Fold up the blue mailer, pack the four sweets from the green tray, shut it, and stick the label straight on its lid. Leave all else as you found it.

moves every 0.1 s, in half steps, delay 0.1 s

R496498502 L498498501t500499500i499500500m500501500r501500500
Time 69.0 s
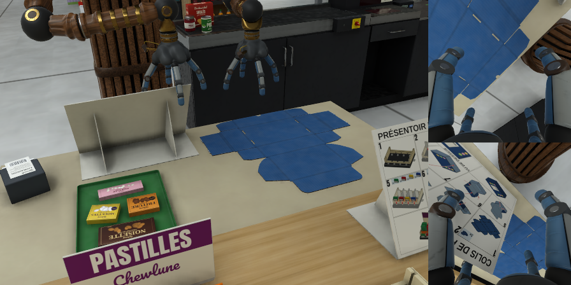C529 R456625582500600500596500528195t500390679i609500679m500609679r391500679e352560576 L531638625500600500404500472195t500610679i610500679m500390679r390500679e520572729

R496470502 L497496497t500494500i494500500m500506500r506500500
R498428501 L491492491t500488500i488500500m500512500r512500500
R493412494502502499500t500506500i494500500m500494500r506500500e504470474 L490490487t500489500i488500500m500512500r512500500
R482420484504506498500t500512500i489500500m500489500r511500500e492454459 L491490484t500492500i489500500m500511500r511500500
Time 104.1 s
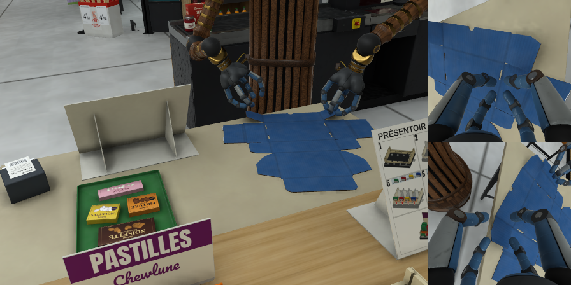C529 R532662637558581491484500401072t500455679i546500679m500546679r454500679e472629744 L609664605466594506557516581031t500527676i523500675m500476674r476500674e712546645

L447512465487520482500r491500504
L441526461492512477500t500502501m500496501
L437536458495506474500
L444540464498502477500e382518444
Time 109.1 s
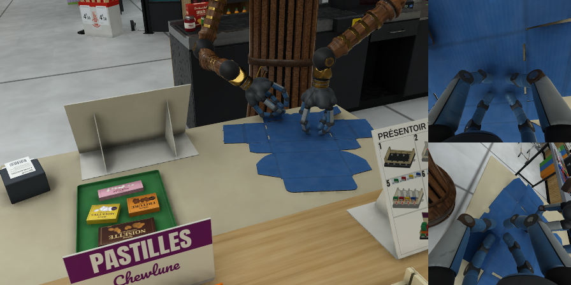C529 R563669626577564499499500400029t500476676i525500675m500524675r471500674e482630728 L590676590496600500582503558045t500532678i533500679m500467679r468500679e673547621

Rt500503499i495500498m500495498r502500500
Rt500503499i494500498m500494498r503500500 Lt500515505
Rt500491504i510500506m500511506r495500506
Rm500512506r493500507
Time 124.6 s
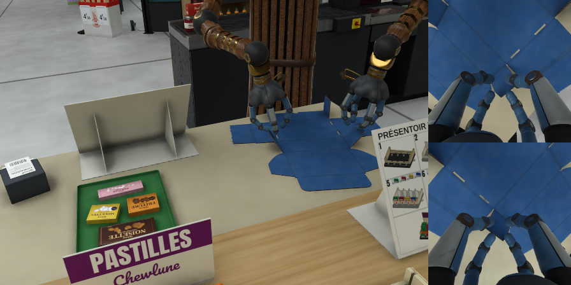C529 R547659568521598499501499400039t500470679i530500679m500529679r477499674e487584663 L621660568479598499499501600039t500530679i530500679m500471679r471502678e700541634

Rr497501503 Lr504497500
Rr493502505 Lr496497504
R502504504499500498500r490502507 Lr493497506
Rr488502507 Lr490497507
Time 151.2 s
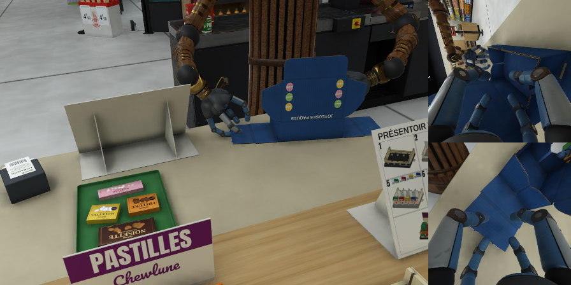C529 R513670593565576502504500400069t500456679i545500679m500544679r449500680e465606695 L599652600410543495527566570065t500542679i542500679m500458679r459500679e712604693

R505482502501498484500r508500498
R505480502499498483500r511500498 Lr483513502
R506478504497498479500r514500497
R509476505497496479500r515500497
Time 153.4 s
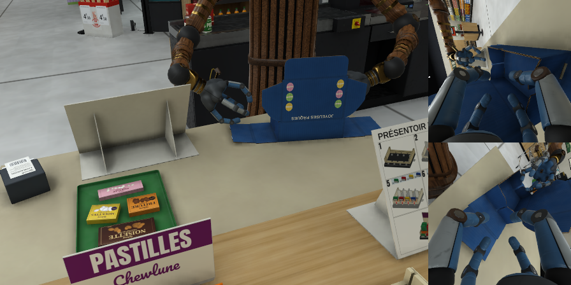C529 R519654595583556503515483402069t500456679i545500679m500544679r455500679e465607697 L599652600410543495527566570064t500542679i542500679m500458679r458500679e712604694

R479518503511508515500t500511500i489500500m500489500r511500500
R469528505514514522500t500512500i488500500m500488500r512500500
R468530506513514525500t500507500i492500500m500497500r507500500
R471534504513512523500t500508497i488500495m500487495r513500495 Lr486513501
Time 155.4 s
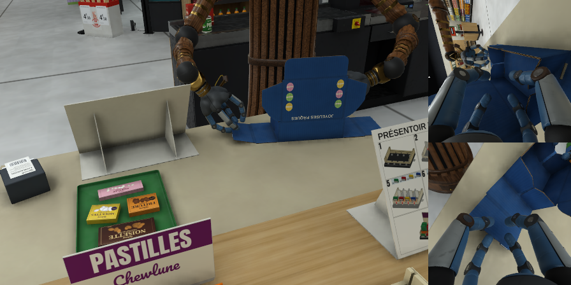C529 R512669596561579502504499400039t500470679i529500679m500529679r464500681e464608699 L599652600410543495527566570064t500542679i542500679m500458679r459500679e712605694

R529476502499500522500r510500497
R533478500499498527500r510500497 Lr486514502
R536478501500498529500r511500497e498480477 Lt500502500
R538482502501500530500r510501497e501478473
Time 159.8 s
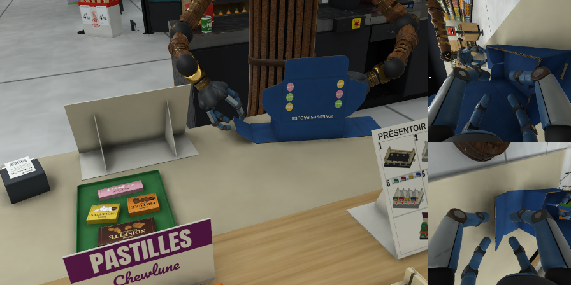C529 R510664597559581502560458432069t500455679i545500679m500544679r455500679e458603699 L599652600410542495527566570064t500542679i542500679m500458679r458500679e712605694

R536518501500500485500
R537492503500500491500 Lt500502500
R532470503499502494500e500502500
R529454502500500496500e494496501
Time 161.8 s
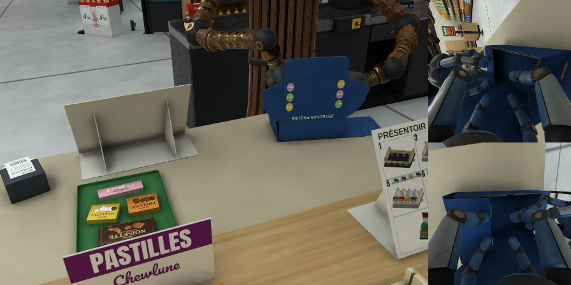C529 R571654599540592502568472432068t500456679i545500679m500544679r456501679e477599679 L599652600410542495527567570064t500542679i542500679m500458679r459500679e712605694

hold
R496502502
R495498502500500496500t500498501
R488478508500500485500t500497501 Lt500504501
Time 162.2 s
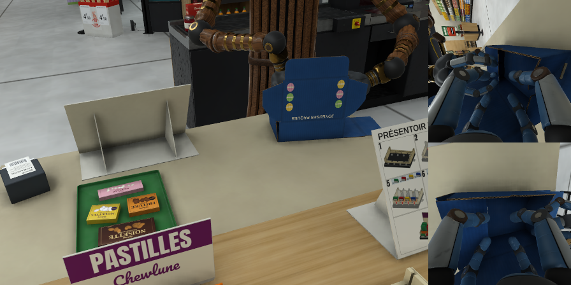C529 R572658599534594501570476433067t500457678i545500679m500544679r456501679e480598676 L599652600410542495527566570064t500541679i542500679m500458679r459500679e712604694

R480456514501500473500e464516536
R468446512502500471500 Lr485514502
R458446508501500473500t500500499
R445446501501500478500
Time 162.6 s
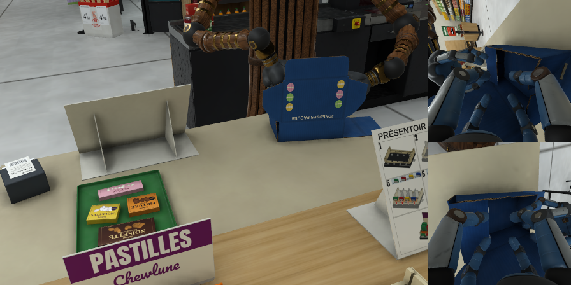C529 R568648602550586502564464432070t500454679i545500679m500544679r456501679e473601683 L599652600410542495527566570064t500542679i542500679m500458679r459500679e712604694

R433452493502500481500t500501500
R423464489501498484500
R415478486502498486500e465492520
R410490486503500488500e466492518
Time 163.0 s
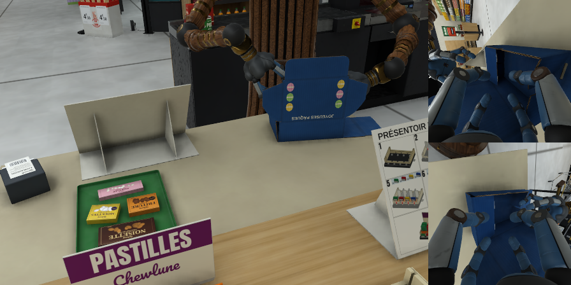C529 R552638600562579502559456432069t500455679i545500679m500544679r456501679e466603690 L599652600410542495527566570064t500542679i542500679m500458679r459500679e712604694

R413496487501500488500e473494517
R447498494
R484500499
R503502501500500500500
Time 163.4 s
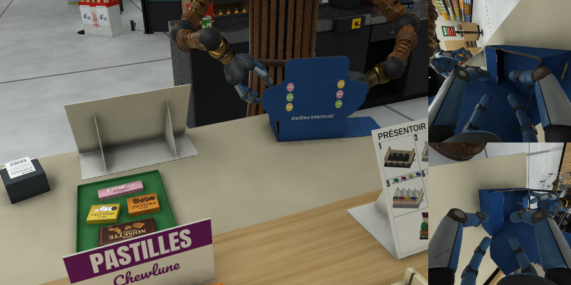C529 R538637598567574502555452432069t500455679i545500679m500544679r456501679e460601694 L599652600410543495527566570064t500542679i542500679m500458679r458500679e712604694

R503500501 Lr486514501
hold
R500506500
R507544501
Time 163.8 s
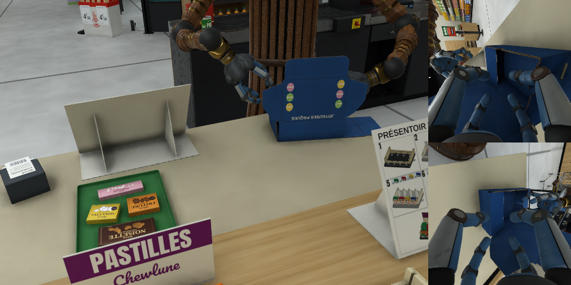C529 R538637598567574502555452432069t500455679i545500679m500544679r456501679e460602694 L599652600410542495527566570064t500542679i542500679m500458679r459500679e712604694

R518580501501500502500
R534584502501500506500
R546568503499500512500
R550544504498500514500e520502486
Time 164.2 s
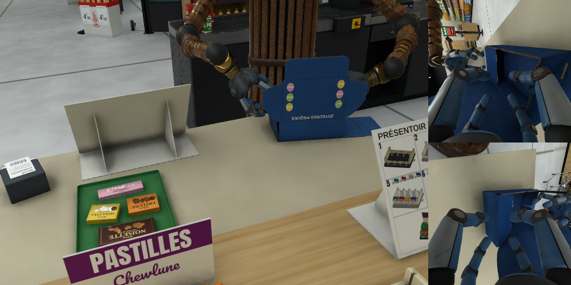C529 R543653598565576503557454432069t500455679i545500679m500544679r456501679e465606695 L599652600410543495527566570064t500542679i542500679m500458679r459500679e712604693

R547526503499502516500e515494480
R540516501498502521500
R532510503498500525500
R525508502498500529500
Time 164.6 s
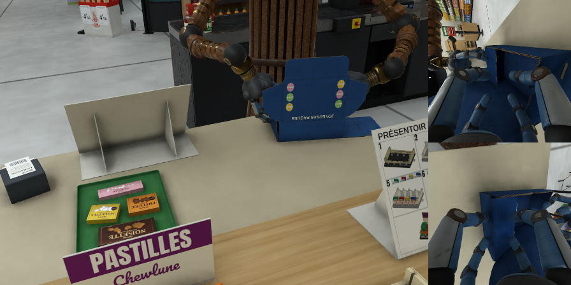C529 R552659598553585502563462432070t500455679i545500679m500544679r454499679e469605691 L599652600410542495527566570064t500542679i542500679m500458679r459500679e712604693

R521510502498500534500 Lt500503501
R519514502499500536500m499501500r502502500
R517516503500500538500
R515518504500500538500
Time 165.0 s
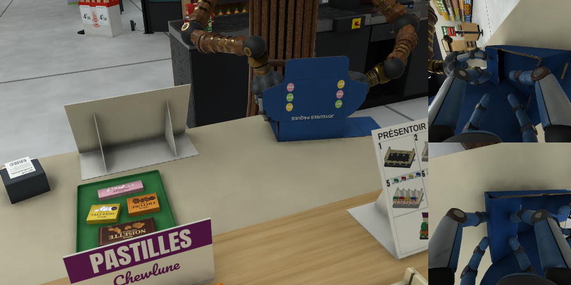C529 R554661598530596501570479432071t500454679i544500678m500544679r454499679e472599683 L599652600410543495527566570064t500542679i542500679m500458679r458500679e712604693

R510520502499500536500t500502499i501499501r502502500e532470455
R505534502498500534500e534476463
R498548501498500529500r502503500e536488473
R492550502499500522500
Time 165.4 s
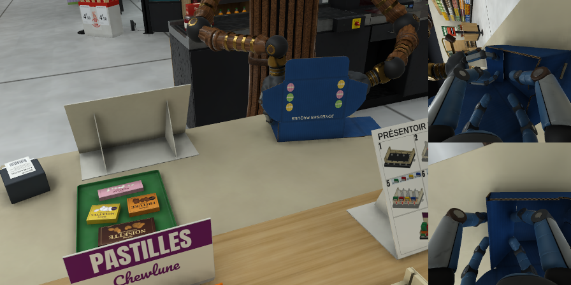C529 R555667598504600500574497432070t500455678i546500679m500545679r455500679e479593673 L599652600410542495527566570064t500542679i542500679m500458679r459500679e712604693

R487544501499500516500i499499500r501501500
R490536502500500509500m500500501r499499500
R495530502t500500501r499498500
R496526500499500503500i498499500
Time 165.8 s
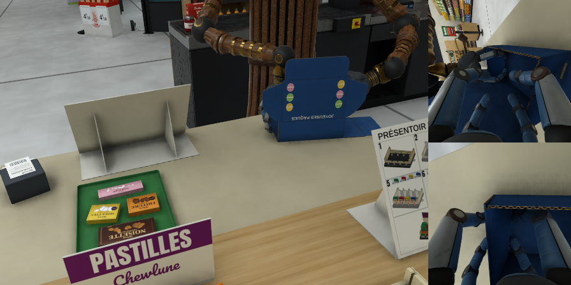C529 R554676598494600500574505432070t500456678i546501679m500546679r456501679e484594671 L599652600410543495527566570064t500542679i542500679m500458679r459500679e712604693

R494528501
R494530501 Lt500503500
hold
hold
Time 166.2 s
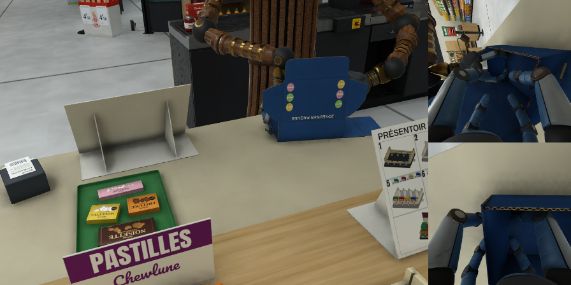C529 R554676598496600500574503433068t500456679i545499678m499544678r456500679e484595672 L599652600410542495527567569063t500541679i542500679m500458679r458500679e712605693

hold
Ri498502502m501502502 L490520502t500504501
L487512501
Rm502503502 L492488502
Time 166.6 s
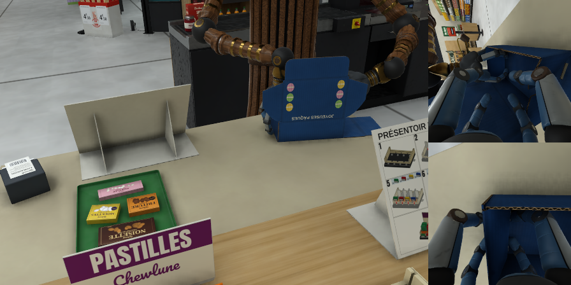C529 R554676598496600500574502433068t500456679i546499678m499543678r456500679e484595672 L599652600410542495527566570065t500542679i542500679m500458679r457500679e712605693

Ri497503503 L502464504t500505501i503500500m500497500r484513501
Rm502504503 L524458504506500504500t500501500r489509500e522480505
R491526504 L549462506505500496500r504493499
Ri496504503 L573478506503500488500t500498499r511490499
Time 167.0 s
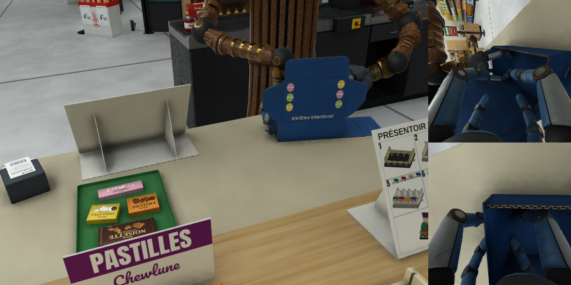C529 R554676598497600501574503433068t500456679i546499679m500543678r456500679e484595672 L602645600409542496527565571071t500546679i544500679m500456679r442514680e714602693

Ri496504502 L587490507501500484500r512489499
Rm502504503 L595496505501500482500t500499500r507493499e542450514
Rm502504502 L595498505502502481500e542446510
L593504506502502481500e535452510
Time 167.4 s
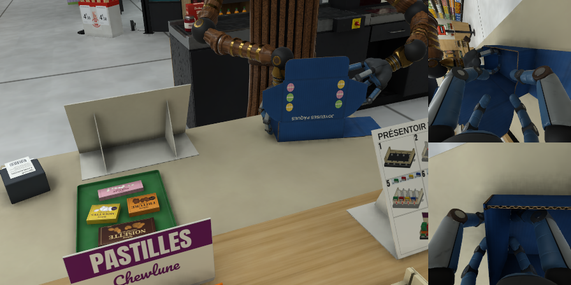C529 R554676598497600501574503433069t500456679i546499679m500544679r456500679e484595672 L623643601416553496534560572070t500545679i545500679m500455679r454501679e724592698

Ri496504501 L590510505501502482500e530460513
Rm502505502 L588522504500500485500e522472514
L583536504501500488500e514484511
L575550505502500490500e504496509
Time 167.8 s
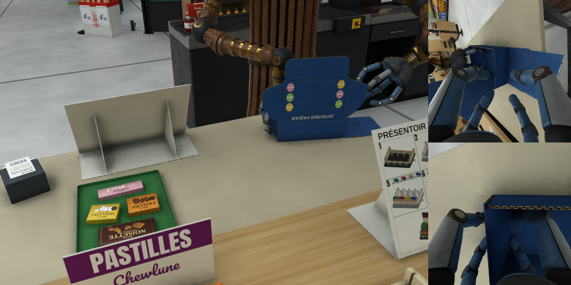C529 R554676598497600501574503433069t500456679i546500679m500544679r456500679e484595672 L643647602422563496541555572070t500545679i545500679m500455679r455500679e731583701

L565560503500500491500e498504505
L552574503
L538578502
Ri495504500 L518550501501500497500
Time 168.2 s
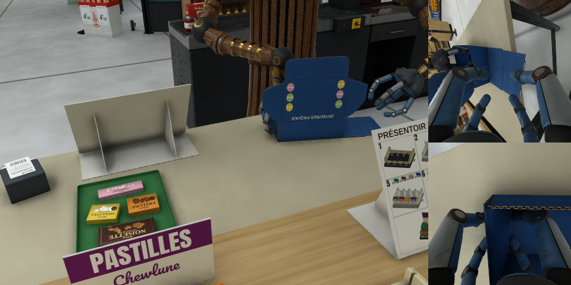C529 R554676598497600501574503433069t500456679i546500679m500544679r456500679e484595672 L656659603425566496543554572070t500545679i545500679m500455679r455500679e730585704

L504516500
hold
hold
Rm503506503
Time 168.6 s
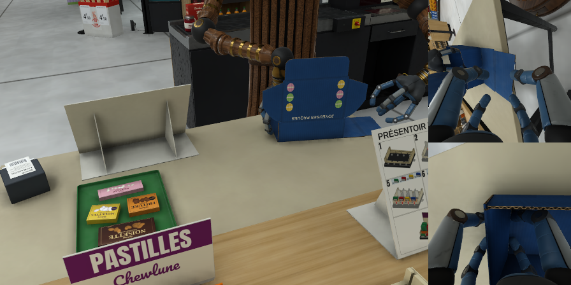C529 R554676598497600500574503433069t500456679i546500679m500544679r456500679e484595672 L659666603425567497544553573070t500545679i545500679m500455679r455500679e729588703

hold
L497500499
Ri494504501 L497502499
hold
L497500499
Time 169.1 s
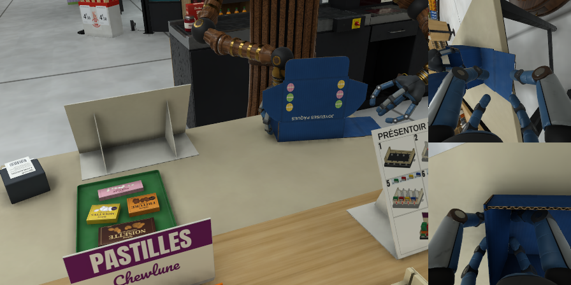C529 R554676598497600500574503433069t500456679i546500679m500544679r456500679e483595672 L659666603426567497544553573070t500545679i545500679m500455679r455500679e728588703

hold
Ri493505500
L497512508
L498536519499500503500e493516508
L495550527500500504500
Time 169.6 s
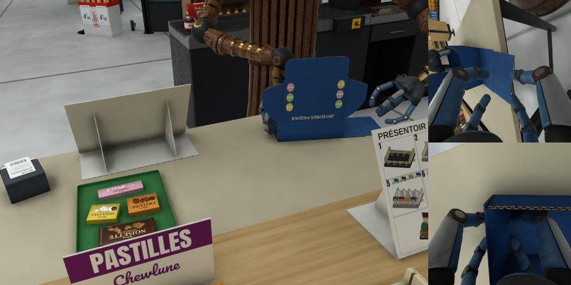C529 R554676598497600500574503433069t500456679i546500679m500545679r456500679e484595672 L659669604425567497544553572070t500545679i545500679m500455679r455500679e728589703

Rm503506503 L495552527500500504500
L486540522
L475522512
Ri492505500 L464506503
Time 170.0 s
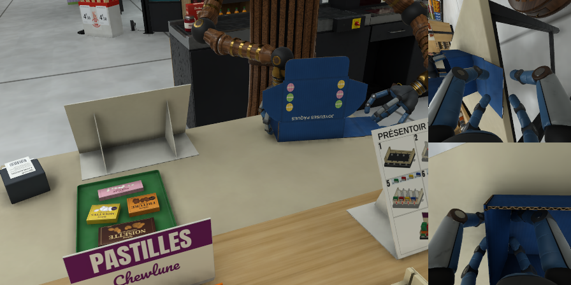C529 R554676598497600500574503433069t500456679i546500679m500545679r456500679e483595672 L656678609423564497542555572070t500545679i545500679m500455679r455500679e725594707

Rm503507503 L461498500
L467486500
L482466499501500497500e514480496
L488448499500500496500e523466494
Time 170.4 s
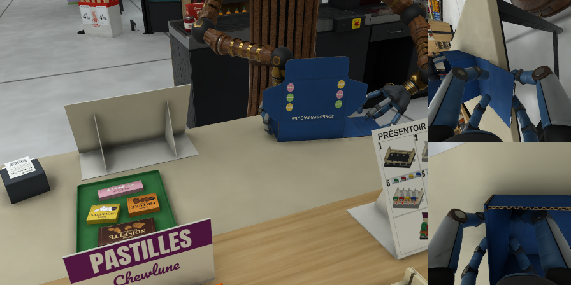C529 R554676598497600500574502433069t500456679i545501679m500545679r456500679e483595672 L650678609424565497543554572070t500545679i545500679m500455679r455500679e724596707

L486436498500502496500
Ri494503500m503507503 L477430493499502494500
L466426489499500494500
Ri495502500 L457424487500500496500e518460472
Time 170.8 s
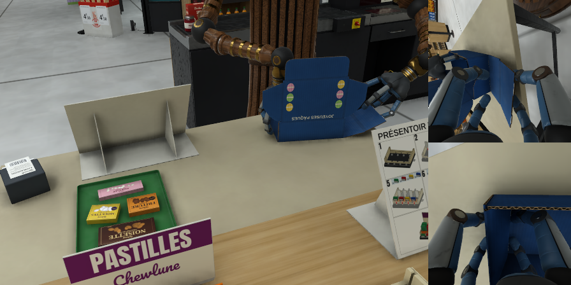C529 R554676598497600500574502433069t500456679i543501679m500544679r456500679e483595672 L647665608427568497546552572070t500545679i545500679m500455679r455501679e729588705

L451424485500500496500
Rm503508503 L440428484501500497500t500499499r501499500
Ri496501501 L430436481
L424446482499500498500e493478446
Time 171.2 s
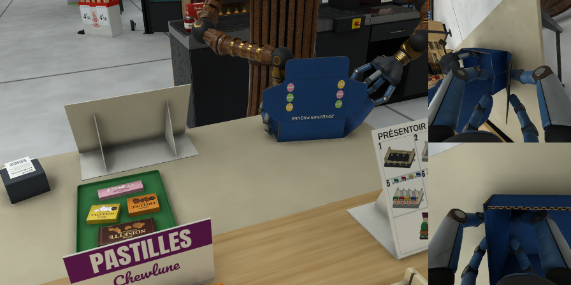C529 R554676598497600500574502433069t500456679i543501678m500544678r456500679e483595672 L634646604430571497547550573071t500545679i545500679m500455679r455501679e732579698

L414456484500500496500e489476437
Ri497501501 L410472486499500494500e482482431
L411490492498500492500e476488432
Ri497500501 L414506495499500489500r500498500e469488428
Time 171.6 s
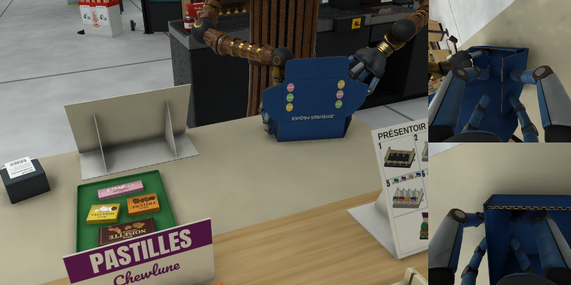C529 R554676598497600500574502433069t500456679i544501678m500544678r456500679e483595672 L616639601433574497550547573070t500545678i545500679m500455679r455501679e730574683

L420522497501500482500e462484421
Ri498500501m502509504 L427536498500500476500e453480412
L431546498500500471500t500500501r500499501e442478406
Ri498500501 L443558500500500467500e433482407
